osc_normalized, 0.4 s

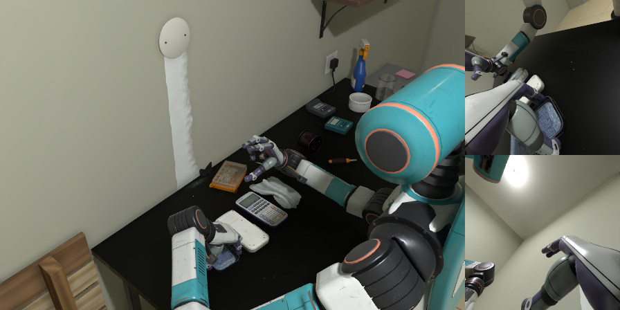R 551 -90 202, 16 99 -1, 2 0 100, 92, tips 15 -6 122, 24 100 120, 6 101 123, -9 31 78, -18 32 70. L 488 89 16, 12 -2 -99, 19 98 0, 78, tips 15 -1 122, 24 -94 122, 7 -94 123, -8 -31 78, -18 -32 70. Camera -84 690 959, 54 -60 -59, -75 -66 -1

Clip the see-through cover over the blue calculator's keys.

[0.000, 0.000, 0.000, 0.000, 0.000, 0.000, -0.98, 0.000, 0.000, 0.000, 0.000, 0.000, 0.000, 0.000, 0.000, 0.000, 0.000, 0.000, 0.000, 0.000, 0.000, 0.000, 0.000, 0.000, 0.000, 0.000, 0.000, 0.000, -0.26, 0.005, -0.125, -0.007, -0.003, 0.055, 0.004, 0.000, 0.060, -0.003, 0.000, 0.007, -0.013, 0.007, 0.005, -0.013]
